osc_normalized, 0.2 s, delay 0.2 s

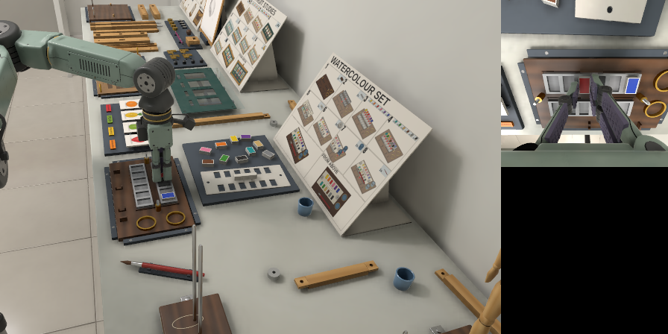R 567 162 41, 0 0 -100, 0 -100 0, 18. Base. Camera 460 -692 667, 30 76 -58, 94 -32 7

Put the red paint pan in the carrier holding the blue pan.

[-0.001, 0.000, 0.005, 0.000, 0.000, 0.000, 0.44, 0.000, 0.000, 0.000]
